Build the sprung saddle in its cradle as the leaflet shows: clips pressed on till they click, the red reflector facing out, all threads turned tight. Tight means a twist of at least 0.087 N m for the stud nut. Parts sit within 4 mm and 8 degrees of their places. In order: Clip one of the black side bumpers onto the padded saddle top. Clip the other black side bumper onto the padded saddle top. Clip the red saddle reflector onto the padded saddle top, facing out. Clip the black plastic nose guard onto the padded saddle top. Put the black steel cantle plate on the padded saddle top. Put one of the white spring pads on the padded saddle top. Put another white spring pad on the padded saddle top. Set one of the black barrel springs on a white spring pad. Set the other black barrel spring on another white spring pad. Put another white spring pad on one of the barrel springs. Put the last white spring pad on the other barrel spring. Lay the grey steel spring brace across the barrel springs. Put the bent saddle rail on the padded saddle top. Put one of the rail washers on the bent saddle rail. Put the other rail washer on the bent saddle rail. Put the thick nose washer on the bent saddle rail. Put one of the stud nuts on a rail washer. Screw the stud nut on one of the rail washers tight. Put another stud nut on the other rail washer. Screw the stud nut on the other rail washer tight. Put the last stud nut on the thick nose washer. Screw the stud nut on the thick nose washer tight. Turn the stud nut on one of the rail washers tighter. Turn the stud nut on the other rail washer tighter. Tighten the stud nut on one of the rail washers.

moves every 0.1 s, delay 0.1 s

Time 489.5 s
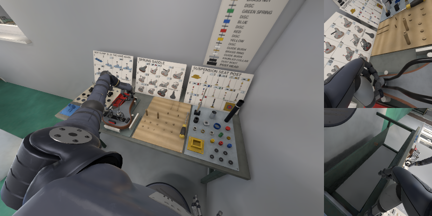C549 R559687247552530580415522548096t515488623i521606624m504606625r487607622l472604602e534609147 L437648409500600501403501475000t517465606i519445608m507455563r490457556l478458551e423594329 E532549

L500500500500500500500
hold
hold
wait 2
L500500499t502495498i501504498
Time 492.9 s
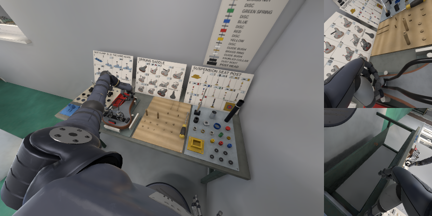C549 R559687247552530580415522547096t515488623i521606624m504606625r487607622l472604602e534609147 L437648409501600500403501475000t517466606i519445607m507456565r490460558l478460553e423594329 E532549

L499499500500460500500i499497500
L499499500501452500500e492537460
L499499500501447500500t501500500i500498500m500500503r500500502l500500502e506538464
L498499499500444500500m500500505
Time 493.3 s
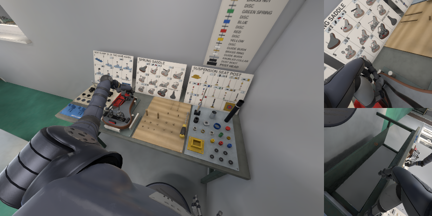C549 R559688247552530580415522547096t515488623i521606624m504606625r487607622l472604602e535609147 L437648409500600500434500425003t517467606i518441607m507456567r490460559l478460553e419606316 E532549

L499499499500444500500m500500506r500499504l501501505e521528480
L499499500501443500500r500500504
L499500500501442501500t500498500i500501500m499500503r500500505l501501504
L499500499500443501500t500495500i500505500l500500502
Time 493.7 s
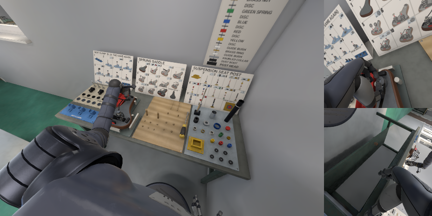C549 R559687247552530580415522548096t515488623i521606624m504606625r487607622l472604602e534609147 L436648408501600500522500403003t518467606i519440608m507456573r491460564l479461558e431620307 E532549

L500500499500445501500m500500501
L501500499500461501500i500505500
L501500500500482501500t501502500i500501500
L500501501499511501500t501500498i501503498r500500499l500500499
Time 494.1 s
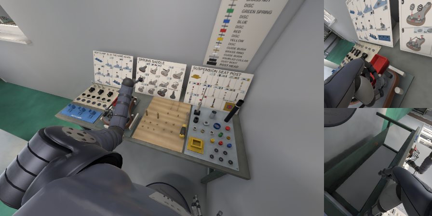C549 R559687247552530580415522548096t515488623i521606624m504606625r487607622l472604602e534609147 L436647408501600502570500429000t517464607i518443608m506456574r490460566l479461560e443621311 E532549

L500501502499538501500t501498497i501504497m500500497r500500497l500500498
L500501501499553501500t500497498i501504498l501500497
L500500501500557500500m500500497r500500497
L501500501500558500500t500496499i500505499m500500497r500500497l501499498
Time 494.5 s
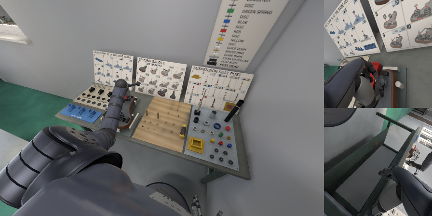C549 R559687247552530580415522548096t515488623i521606624m504606625r487607622l472604602e534609147 L436648409500600500512500401000t518465606i519444607m507456571r491460563l479461557e430619308 E532549

L502500501501558500500t501495498i501505498m500500497l500499498
L502500500501557500500t501494498i501506498m500500497r499500497l500500498
L502501500500556499500t501493497i501506497m500500497l500500498
L502501500500553499500t502493497i501507497m500500497r500499498l500499498
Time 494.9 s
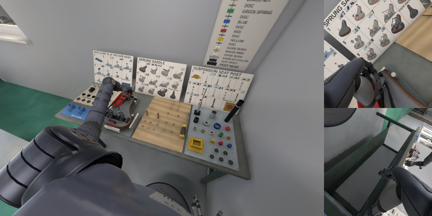C549 R559687247552530580415522547096t515488623i521606624m504606625r487607622l472604602e535609147 L437648409499600500434500425000t517465606i519444608m507456567r490460560l479461554e419607315 E532549

L502501500500549499500t502492496m500500497r500499498l500499498
L502501500500542500500
L501500499501525500500m500499498r500499498l500499498
L501500499501509500500
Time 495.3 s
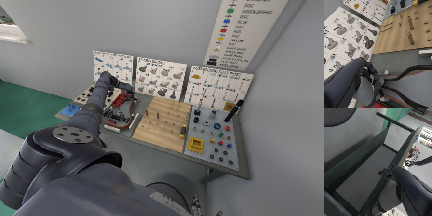C549 R559687247552530580415522548096t515488623i521606624m504606625r487607622l472604602e534609147 L437648409500600501404500473000t517465606i519445608m507456564r490459558l478459552e423595328 E532549

hold
Li501507496m500499499r499499499
hold
hold
hold
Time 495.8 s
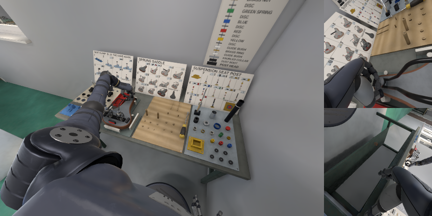C549 R559687247552530580415522548096t515488623i521606624m504606625r487607622l472604602e534609147 L437648409500600501403501475001t517465606i519445608m507454563r490458556l478459551e424594329 E532549

hold
hold
hold
hold
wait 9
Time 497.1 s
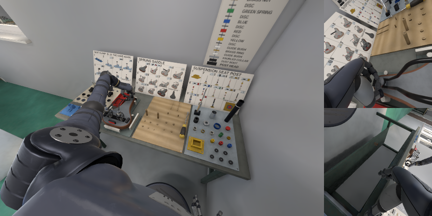C549 R559687247552530580415522548096t515488623i521606624m504606625r487607622l472604602e534609147 L437648409500600501403501475001t517465606i519445608m507454563r490458556l478459551e424594329 E532549

hold
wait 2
Lt503491496r500499499
L500501500500500500500t502495498i501503498r500499500
Lt499500500i500501500r500501500
